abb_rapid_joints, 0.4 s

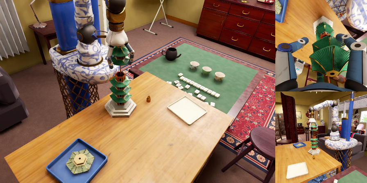R joints -7 -2 -19 114 0 68 -116, 389 -71 322, -1 2 -100, -24 97 2, 89, tips 0 -47 147, 51 22 147, -50 22 147. Torso joints 583. Base. Camera 930 -557 757, -49 59 -64, 73 68 5
MoveAbsJ [-6.7,-2.0,-19.0,114.0,0.2,68.4,-116.4], vmax, fine, tool0;
g_MoveTo 88.8;
Set_thumb [0.0,-47.0,147.0];
Set_index [50.6,22.3,146.7];
Set_middle [-50.2,22.4,146.7];
Set_torso [583.1];
Set_base [0.0,0.0,0.0];

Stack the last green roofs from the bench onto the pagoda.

MoveAbsJ [-6.4,-0.3,-19.1,117.8,0.9,63.0,-117.2], vmax, fine, tool0;
g_MoveTo 74.0;
Set_thumb [0.0,-46.8,147.0];
Set_index [34.6,19.4,146.3];
Set_middle [-34.5,19.5,146.3];
